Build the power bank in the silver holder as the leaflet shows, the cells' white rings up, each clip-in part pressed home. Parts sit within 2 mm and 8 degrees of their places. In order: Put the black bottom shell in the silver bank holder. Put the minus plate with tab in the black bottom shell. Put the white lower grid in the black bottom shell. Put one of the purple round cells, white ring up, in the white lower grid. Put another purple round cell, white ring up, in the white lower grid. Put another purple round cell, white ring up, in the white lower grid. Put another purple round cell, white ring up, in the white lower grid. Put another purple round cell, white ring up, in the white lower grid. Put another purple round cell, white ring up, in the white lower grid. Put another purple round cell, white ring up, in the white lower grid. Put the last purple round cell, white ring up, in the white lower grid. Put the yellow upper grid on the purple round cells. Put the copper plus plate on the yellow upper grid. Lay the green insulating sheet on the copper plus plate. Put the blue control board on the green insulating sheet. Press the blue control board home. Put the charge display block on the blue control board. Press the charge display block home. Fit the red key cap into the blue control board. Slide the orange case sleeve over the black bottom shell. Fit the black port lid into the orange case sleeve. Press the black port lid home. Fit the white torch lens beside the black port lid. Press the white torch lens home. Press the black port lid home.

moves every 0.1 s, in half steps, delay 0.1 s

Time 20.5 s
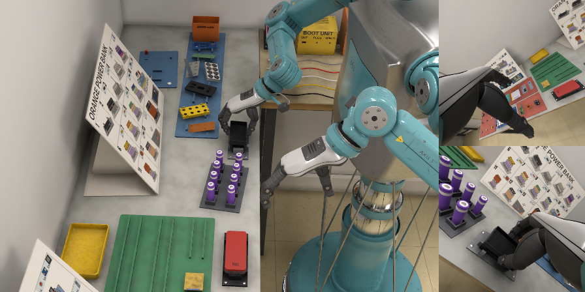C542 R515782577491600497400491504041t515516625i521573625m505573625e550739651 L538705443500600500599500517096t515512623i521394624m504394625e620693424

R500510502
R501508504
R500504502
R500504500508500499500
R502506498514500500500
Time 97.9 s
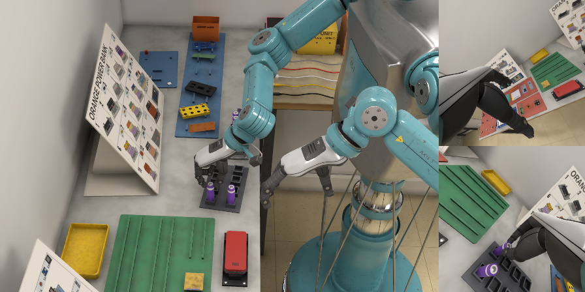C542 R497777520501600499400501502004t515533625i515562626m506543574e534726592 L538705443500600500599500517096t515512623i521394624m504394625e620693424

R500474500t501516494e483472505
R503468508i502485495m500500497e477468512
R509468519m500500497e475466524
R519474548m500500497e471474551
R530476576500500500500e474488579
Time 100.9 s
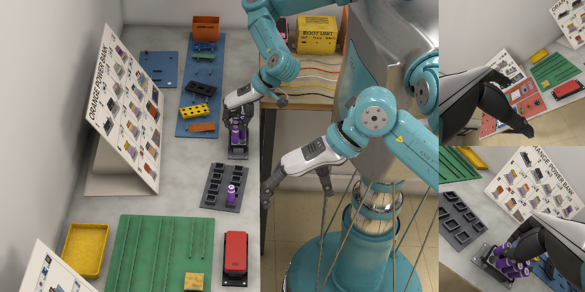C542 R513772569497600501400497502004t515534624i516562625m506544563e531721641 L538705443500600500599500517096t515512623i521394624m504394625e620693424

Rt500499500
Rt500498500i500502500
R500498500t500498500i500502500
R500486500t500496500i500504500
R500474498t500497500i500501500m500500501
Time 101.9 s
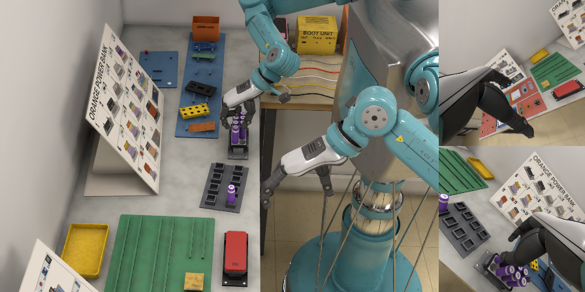C542 R513765559498600501401498487016t515525624i516569626m506543569e527717635 L538705443500600500599500517096t515512623i521394624m504394625e620693424

R493496412500462498500m500499503e486490450
R494498412500460498500m500499503e488488449
R494500412498460500500m500500502e490490449
R494506412498462498500m500501502e492494449
R493510412500462498500e496494446
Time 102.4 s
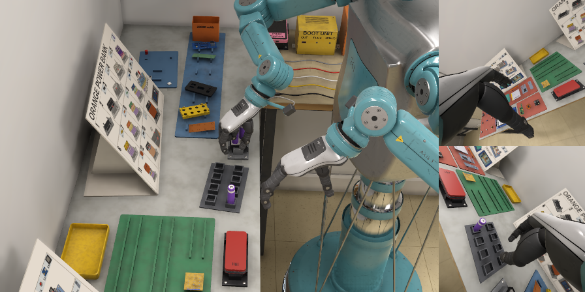C542 R511765536499600500411499454016t515525624i516569626m506542572e524715620 L538705443500600500599500517096t515512623i521394624m504394625e620693424

R493514416500462498500e500496445
R494516424500466498500m500501501e502498449
R497516442498474500500e502500461
R498512462498482500500
R497506482
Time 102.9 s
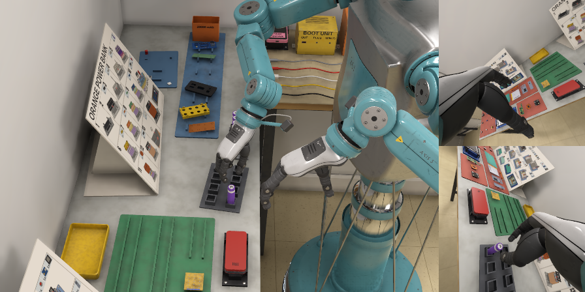C542 R510769518500600500427500432017t515525624i516569626m506544574e524714608 L538705443500600500599500517096t515512623i521394624m504394625e620693424

hold
hold
hold
R500518500
R500536500
R500536500
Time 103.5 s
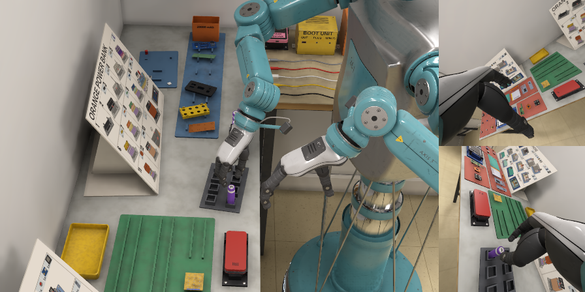C542 R510772518500600500428500431017t515525624i516569626m506544574e525716608 L538705443500600500599500517096t515512623i521394624m504394625e620693424

R502526500t500503500i499497500
R500516500t501505500i500495500
Ri500494500
R500502500t500505500i500494500
Rt500504500i500494500
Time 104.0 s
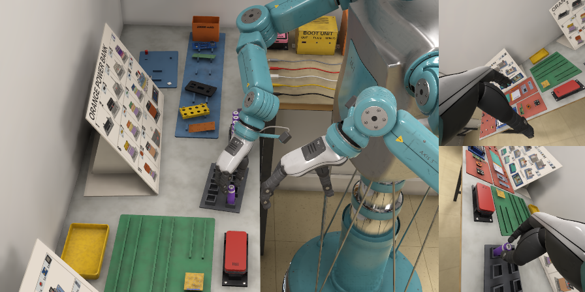C542 R510777517500600500427500431010t515529624i515564626m506544574e526718607 L538705443500600500599500517096t515512623i521394624m504394625e620693424

Rt500504500i501494500
Rt500501500i500498500
Rt500506498i501493498m500500499
R500498500t501512496i502488495m500500497
R500488500t502516495i503484494
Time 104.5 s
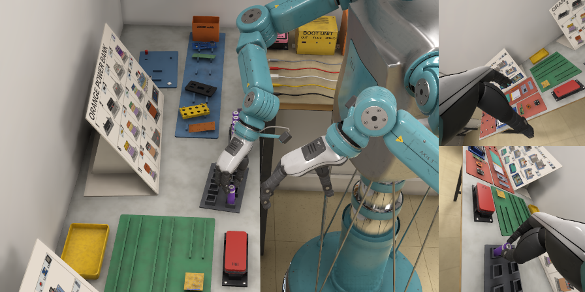C542 R510777517500600500428500431006t515531624i516560626m506544574e526718607 L538705443500600500599500517096t515512623i521394624m504394625e620693424

R500474502m500500497
R501470508t501516495m500500497
R503470520m500500497
R510472551m500500497e490482552
R516476580500500498500e490482582
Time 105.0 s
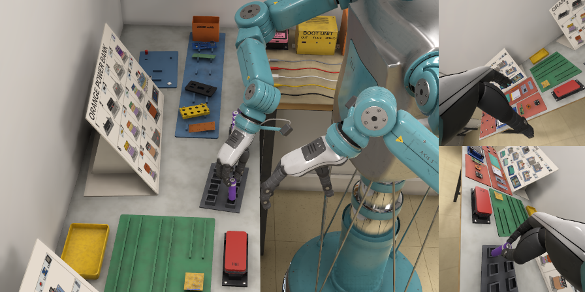C542 R511770521500600500428500431005t515532624i516559625m506544569e524715613 L538705443500600500599500517096t515512623i521394624m504394625e620693424

R521478600t502516495m500500497
R523480608
R523484610
R525492609m500500497e525484607
R525502607e532484604
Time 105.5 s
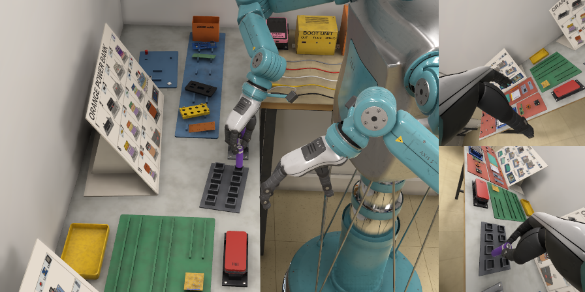C542 R516765547500600499428499431005t515532624i516560625m506544566e527711641 L538705443500600500599500517096t515512623i521394624m504394625e620693424

R519508598e539486595
R510512575e536490573
R497512549
R495510523
R497504509
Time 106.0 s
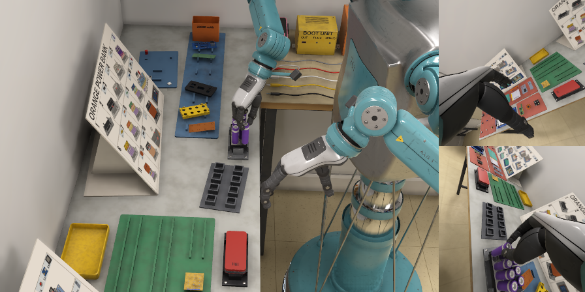C542 R519767567501600499428500431005t515532624i516560625m506544563e535709658 L538705443500600500599500517096t515512623i521394624m504394625e620693424

hold
hold
R496506503502500502500
R493514507
R495520507
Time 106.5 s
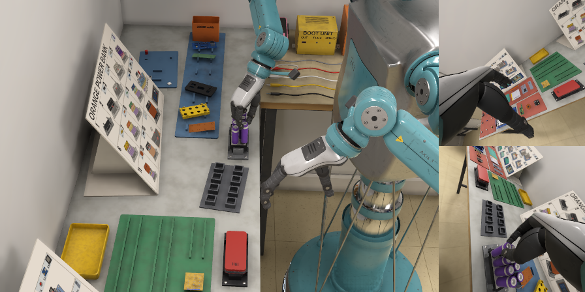C542 R518768568500600500428500431005t515532624i516560625m506544563e535710658 L538705443500600500599500517096t515512623i521394624m504394625e620693424

R498520502
R500512500
Rt503516495m500501499
R500500500
hold
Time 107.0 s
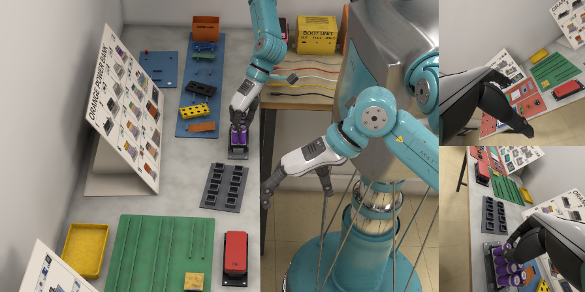C542 R518771569500600501428500431005t516532624i516560625m506545563e535711658 L538705443500600500599500517096t515512623i521394624m504394625e620693424

hold
R500502500t502512496i501489496
Rt500504499i500496499
Rt500499500i500501500
Rt500499500
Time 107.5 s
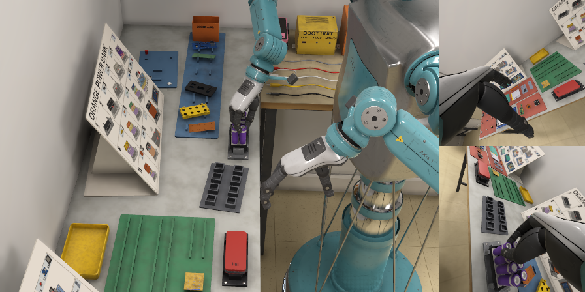C542 R518772569500600500428500431006t516532624i516560625m507545562e536711658 L538705443500600500599500517096t515512623i521394624m504394625e620693424

Rt500498500i500502500
R500500500t500498500i500502500
R500488500t500495500i500506500m500500502
R500474500t500498500i500503500
R495470505500496502500t499493500i499507500m500499507
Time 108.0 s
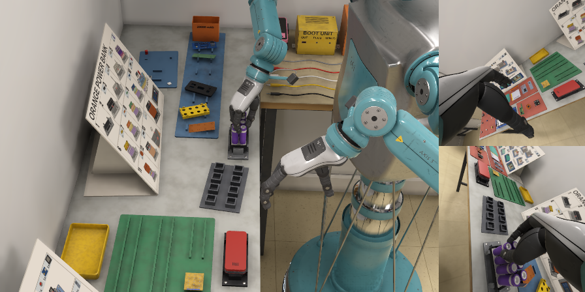C542 R518770569500600500428500431012t516527624i516565626m506545563e535710659 L538705443500600500599500517096t515512623i521394624m504394625e620693424

R490476512500490502500t499489500i499511500m500498508
R482484525500480500500t499484500i499516500m500499508
R473490537502470498500m500500505
R466494544502466500500t500493500
R464498544500464500500m500500502
